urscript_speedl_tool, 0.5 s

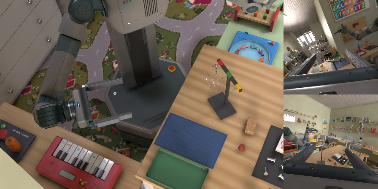R -193 1147 675, 97 7 25, 25 1 -97, 128. L 294 1175 1088, -58 7 -81, -78 24 57, 128. Camera 1597, -10 86 51, 99 11 0

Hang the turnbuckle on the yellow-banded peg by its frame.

speedl(in_tool([-0.021, -0.020, 0.045, 0.00, -0.13, -0.04]), a=5) # right
rq_move(145) # right
speedl(in_tool([0.001, 0.000, 0.001, 0.00, 0.00, 0.00]), a=5) # left
rq_move(0) # left
